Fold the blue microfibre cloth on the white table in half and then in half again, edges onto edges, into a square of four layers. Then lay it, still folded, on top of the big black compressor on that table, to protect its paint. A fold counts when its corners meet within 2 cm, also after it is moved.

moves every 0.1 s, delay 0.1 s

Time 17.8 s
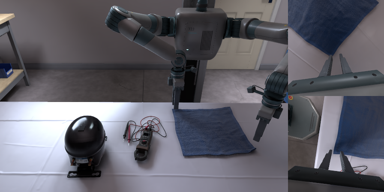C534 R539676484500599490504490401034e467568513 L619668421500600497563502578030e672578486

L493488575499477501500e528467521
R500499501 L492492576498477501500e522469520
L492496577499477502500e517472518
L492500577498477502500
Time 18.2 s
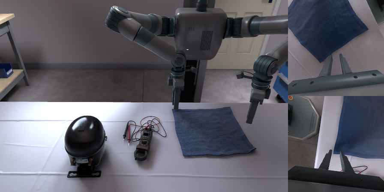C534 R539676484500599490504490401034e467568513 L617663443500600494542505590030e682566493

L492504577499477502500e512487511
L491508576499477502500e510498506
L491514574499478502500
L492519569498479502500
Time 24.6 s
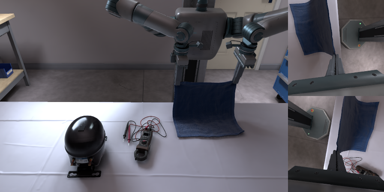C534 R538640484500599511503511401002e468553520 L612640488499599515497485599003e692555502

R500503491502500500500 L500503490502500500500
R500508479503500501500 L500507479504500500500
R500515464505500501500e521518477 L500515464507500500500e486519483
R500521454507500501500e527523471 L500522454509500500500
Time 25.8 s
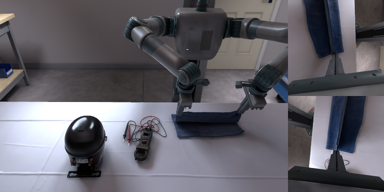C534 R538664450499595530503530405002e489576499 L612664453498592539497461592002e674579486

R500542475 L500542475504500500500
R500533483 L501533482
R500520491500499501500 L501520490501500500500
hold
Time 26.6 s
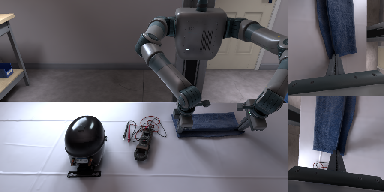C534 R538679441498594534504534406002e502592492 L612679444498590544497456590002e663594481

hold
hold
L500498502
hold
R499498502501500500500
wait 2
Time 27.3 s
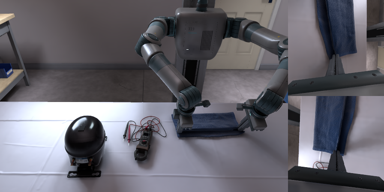C534 R538679441498594534504534406002e502592492 L612679444498590544497456590002e662594481

R500499501
hold
hold
R500497501500500500516 L500497501500500499516
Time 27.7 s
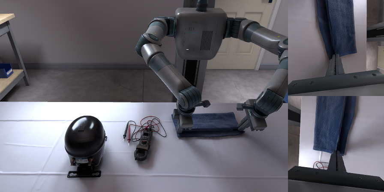C534 R538679441498594534504534406002e502592492 L612679444498590544497456590002e663594481

R500495501500500500531 L500494501500500499532
R500492500 L500490499
R500489498499501500500 L500487496
R503482498497503501500 L500481493499498500500
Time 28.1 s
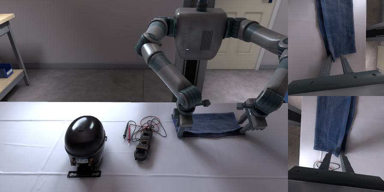C534 R538677441498594534504534406033e502592492 L612677444498590544497456590034e662594481

R508475499494506503500 L500475491497494498500
R518471506489513505500e493464507 L501471490495486496500e502479503
R529470514483521508500 L501470492492479494500
R539474522478528509500 L502475494490472493500
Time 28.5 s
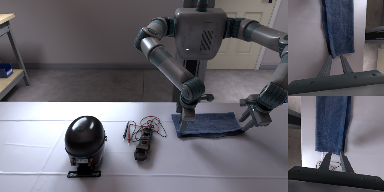C534 R541671441498596527495527404033e501586493 L612670441497591541488459591034e662590482

R546478528474533508500 L502479497489467492500
R551483531473536505500 L502485499489464493500
R553487532474536503500 L501489500490464494500
R554491532475536500500e543443516 L501492502491464495500
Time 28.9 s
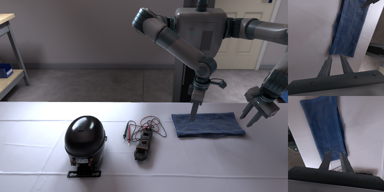C534 R555664448493600501460499408033e499567498 L613664439493596528454472584034e669580485

R554493531476535498500e558445517 L501494502492464496500
R555495531476535496500e572446521 L501496503493464497500
R555497530477534494500e582453524 L501498504493464498500
R556499529478533492500e589462526 L501500505494465498500
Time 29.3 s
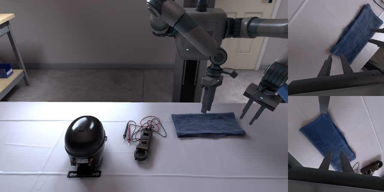C534 R573662457490597478430477433033e515548504 L613663440489598516424481562034e676573488

R559501528479533490500e590476526 L501502505495464499500e515491509
R563504527480533489500e578496516 L501504505496464500500e515495507
R567508525481533487500e562520501 L500508506497464501500e514500506
R569512521482531486503e548540487 L500512506498465501500e515507504
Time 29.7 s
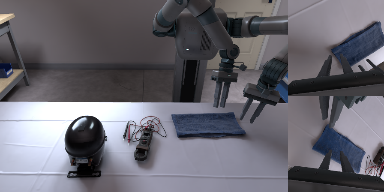C534 R592662466488591460409473467033e543538512 L614664441486599505406485530034e681568492

R561517513486526487500e535550479 L499518505499471501500e511512501
R547521506490519489500e524552477 L500523505500478501500e507515498
R529518501494512493500e513541482 L500519504500487501500e502512497
R514512500497506496500 L499512503501493500500e500509497
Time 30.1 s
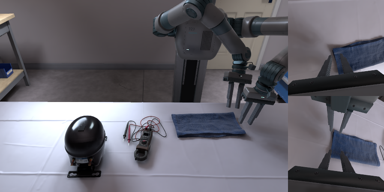C534 R610668469486586450402482497036e556551507 L614670442484599500401484500034e685570493

L499504502
R501500501
hold
hold
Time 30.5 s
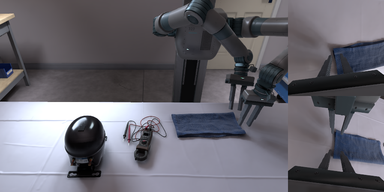C534 R613670469486585449401484501036e558557505 L614672443484599500401484496034e686572492

hold
hold
hold
R498499500 L498499501
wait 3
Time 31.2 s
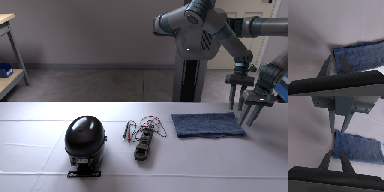C534 R613670469486585449401485500036e558557505 L614672443484599500401484496034e686572492

hold
R498504500e496509495 L497504497
R496510498e493517490 L496510494
R496519498e491529485 L495519494
R496525498e490536482 L496525496
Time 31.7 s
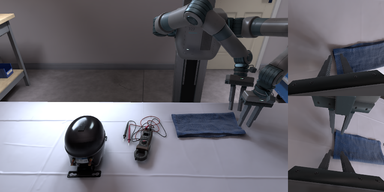C534 R612671469486585450401484500036e557558504 L613673442484599500401484496034e685573491

R498525499e491537483 L498525498
R498521500500500500490e493533486 L498521499499500500492
R495514500500501503500e495526490 L495513500499500503500
R491507501499501505481e499519494 L491506501499500505490
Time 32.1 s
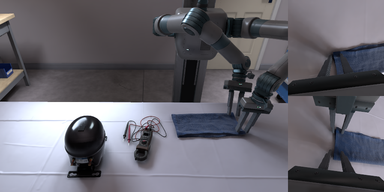C534 R612679468486585450401484500036e554568499 L613681440484599500401484496027e683577489

R489502501499502506500e499516495 L489502501499500507500
R490501501499501506491e499514496 L490501501500500506493
R490501501500502505500e496514495 L491501501500500506500
R491501501500501505500e498514496 L492501500500500505497
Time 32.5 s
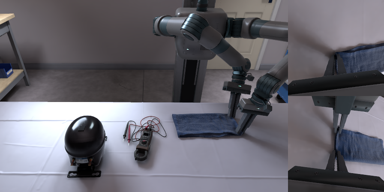C534 R609681468481584449402479502008e554573497 L610682440478598499402478496010e684580490

Re499511497 L494501500
L496501501500500502503
hold
R498501501501500500495 L498501501500500500495
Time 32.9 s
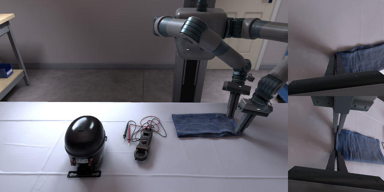C534 R607681467477583449403475503008e553576496 L608682440474597499403474496010e686581490

L498501501500500500495
hold
hold
R499501502500501500500
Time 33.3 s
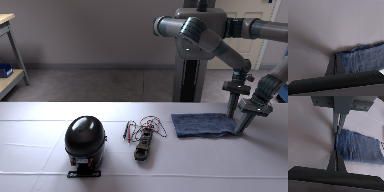C534 R607681467477583449403475503004e553576496 L608682440474597499404474496006e686581490

L499501501500500500490
hold
hold
R503490502501499497500e489503496 L502490501500500497500
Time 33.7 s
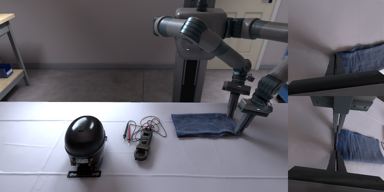C534 R607681467477583449403475504004e553576496 L608682440474596499404474496005e686581490

R506478502501498494500e478501494 L506478501500500494500
R510462502501497490500e468492494 L510461501500500489500
R510449502501497487500 L511447502500500486500
R510440502501496485500 L510438502500500484500
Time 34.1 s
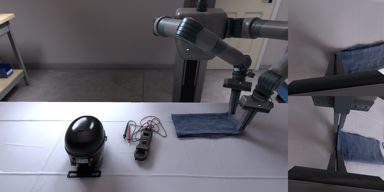C534 R609674467483585450402481501004e548576495 L610675440480598499402480496005e685577490

R507436502501496484500 L508434502501500483500
R503434501501495484500 L503433501501500482500
R498436501501496484500e448472506 L498434501501500483500
R494442501500496486500e451475507 L494441501501500484500
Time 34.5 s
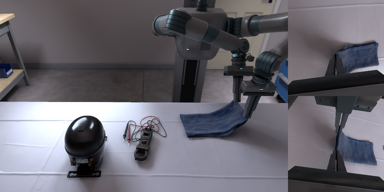C534 R612654468500587450400498497004e535567495 L612655440497600500400497496005e678563492

R493452501500497488500e458479508 L493451501500500487500
R494468501e472489505 L494468502500500491500
L497483501
R499493501 L499493501
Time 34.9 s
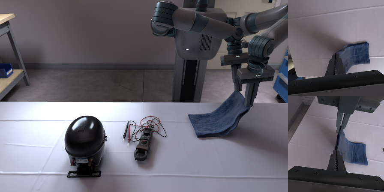C534 R610640468512586450401510494003e521559498 L610641440510599500401510496005e668553494

hold
hold
hold
hold
hold
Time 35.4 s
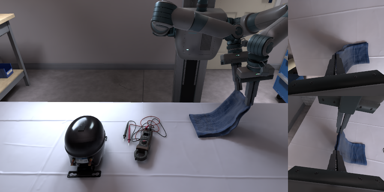C534 R610639468512586450401510494003e520559498 L610640440511599500401511496005e666552494

hold
hold
L500499501500500499500
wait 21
R488502501500499498500 L489502501500500498500
R476505500500499497500 L477505500500500497500e471504492
R459511499500498495500 L461511499500500495500e454507489
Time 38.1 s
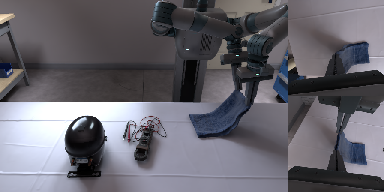C534 R609640468512586450401510494003e519559498 L610640440511599500401511496005e666552494

R448516499501498494500 L450516499500500493500e441513486
R442522499501498493500 L445521499500500492500e433518486
R441526499501498493500 L444526499500501492500e429524487
R442531500501498493500 L445530499500500492500e427529489
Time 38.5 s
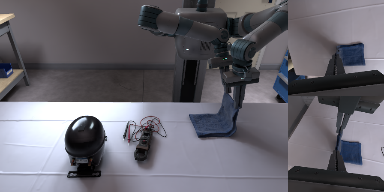C534 R595644467518585451402516492003e502564499 L597645440517599501402517496005e650555490

R444534500500498492500 L446534499500500492500e426535492
R447538500500498492500 L448538499499500491500e428543494
R450542500500498492500 L451542499499501491500e433554495
R455545500500498493500 L456545500499501492500e441562495
